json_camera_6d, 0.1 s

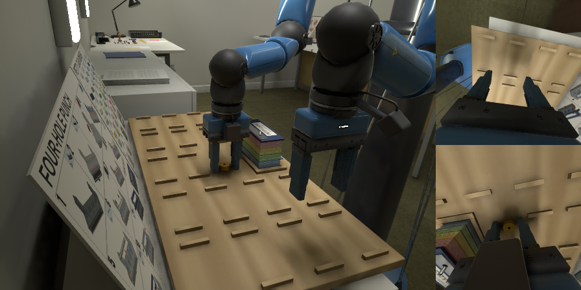R 16 45 723, -2 91 41, -94 12 -32, 41. L 158 63 484, -3 91 41, -94 12 -32, 68. Base. Camera 372, 3 -91 -41
{"right": {"position": [0.016, 0.045, 0.723], "rotation": [0.339, 0.393, -0.855, -0.941, 0.121, -0.317], "gripper": 0.041}, "left": {"position": [0.158, 0.063, 0.484], "rotation": [0.342, 0.396, -0.852, -0.939, 0.118, -0.322], "gripper": 0.068}, "base": [0.000, 0.000, 0.000]}

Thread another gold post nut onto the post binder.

{"right": {"position": [0.016, 0.046, 0.723], "rotation": [0.339, 0.392, -0.855, -0.941, 0.121, -0.317], "gripper": 0.015}, "left": {"position": [0.158, 0.063, 0.484], "rotation": [0.342, 0.396, -0.852, -0.939, 0.118, -0.322], "gripper": 0.068}, "base": [0.000, 0.000, 0.000]}
